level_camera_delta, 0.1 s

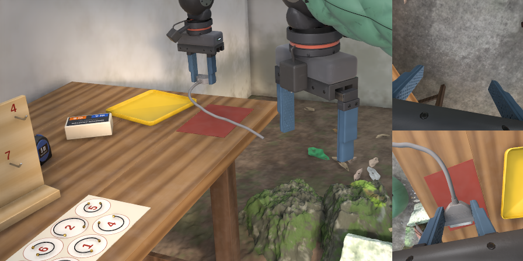R -18 457 1384, 1 100 0, -83 0 55, 42. L 135 327 702, 0 100 0, 48 0 -87, 110. Camera 1390, -3 40 92, 100 8 0

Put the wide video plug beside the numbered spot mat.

R478485461500468501490 L500500500500500500500
